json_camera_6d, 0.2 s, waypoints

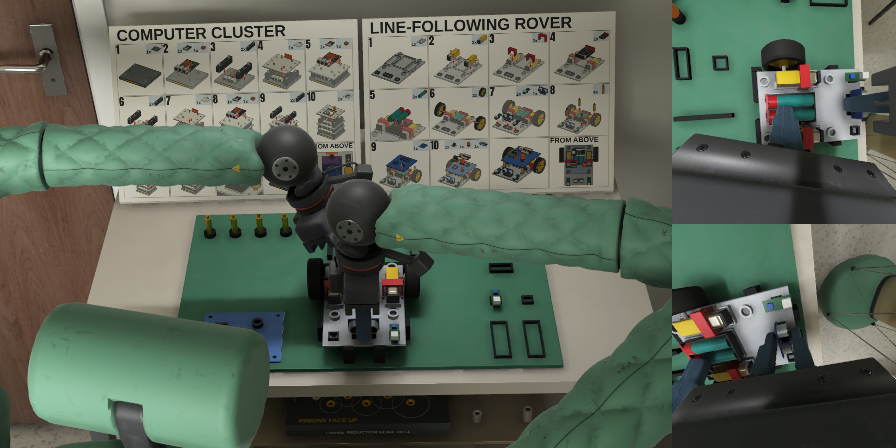R 40 145 1600, 4 77 64, -2 64 -77, 22. L 32 59 1684, 49 75 44, -28 62 -73, 0. Camera 1190, -4 -77 -64
{"right": {"position": [0.040, 0.145, 1.600], "rotation": [0.999, -0.024, -0.042, -0.017, 0.639, -0.769], "gripper": 0.022}, "left": {"position": [0.032, 0.059, 1.684], "rotation": [0.825, -0.235, -0.515, -0.281, 0.619, -0.733], "gripper": 0.000}}

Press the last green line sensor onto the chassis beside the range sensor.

{"right": {"position": [0.042, 0.125, 1.585], "rotation": [0.999, -0.040, -0.021, 0.009, 0.637, -0.771], "gripper": 0.022}, "left": {"position": [0.033, 0.062, 1.687], "rotation": [0.824, -0.235, -0.515, -0.281, 0.620, -0.733], "gripper": 0.000}}
